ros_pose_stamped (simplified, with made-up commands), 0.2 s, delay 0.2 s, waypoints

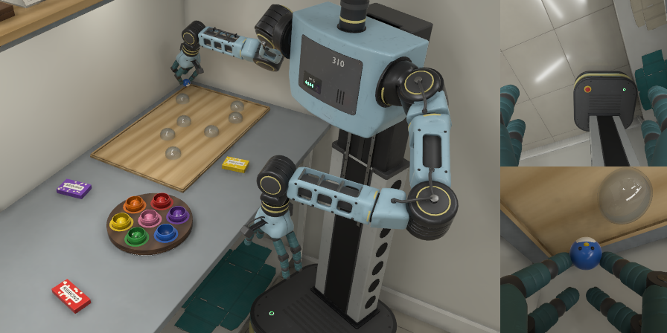R 21 -785 79, -3 -41 -91, 100 -7 0, 22, tips 18 -17 131, 19 21 131, -19 10 128, -19 -12 129. L 410 150 135, 0 0 -100, 0 -100 0, 112, tips 19 66 131, 19 -66 131, -19 -66 131, -19 66 131. Base. Camera 1042 808 1051, -52 -61 -59, -77 64 2
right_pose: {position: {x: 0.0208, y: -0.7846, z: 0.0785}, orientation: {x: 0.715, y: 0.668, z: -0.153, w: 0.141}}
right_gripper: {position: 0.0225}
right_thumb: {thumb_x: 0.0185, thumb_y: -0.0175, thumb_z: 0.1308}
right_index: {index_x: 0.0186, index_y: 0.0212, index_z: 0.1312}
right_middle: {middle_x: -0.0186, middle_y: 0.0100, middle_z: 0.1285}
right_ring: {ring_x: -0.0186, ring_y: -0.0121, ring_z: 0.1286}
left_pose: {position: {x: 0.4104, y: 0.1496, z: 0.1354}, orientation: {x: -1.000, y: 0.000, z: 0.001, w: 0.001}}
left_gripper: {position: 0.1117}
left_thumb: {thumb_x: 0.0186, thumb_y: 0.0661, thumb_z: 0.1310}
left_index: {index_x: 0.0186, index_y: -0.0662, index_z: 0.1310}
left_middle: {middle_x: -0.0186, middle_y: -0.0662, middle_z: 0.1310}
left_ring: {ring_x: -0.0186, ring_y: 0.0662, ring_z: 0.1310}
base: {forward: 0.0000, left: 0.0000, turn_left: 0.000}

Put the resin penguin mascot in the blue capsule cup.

right_pose: {position: {x: 0.0594, y: -0.7367, z: 0.0785}, orientation: {x: 0.706, y: 0.677, z: -0.152, w: 0.143}}
right_gripper: {position: 0.0078}
right_thumb: {thumb_x: 0.0185, thumb_y: -0.0121, thumb_z: 0.1294}
right_index: {index_x: 0.0186, index_y: 0.0121, index_z: 0.1288}
right_middle: {middle_x: -0.0186, middle_y: 0.0091, middle_z: 0.1290}
right_ring: {ring_x: -0.0186, ring_y: -0.0119, ring_z: 0.1290}
left_pose: {position: {x: 0.4106, y: 0.1499, z: 0.1353}, orientation: {x: -1.000, y: 0.000, z: 0.001, w: 0.000}}
base: {forward: -0.0001, left: 0.0004, turn_left: 0.001}
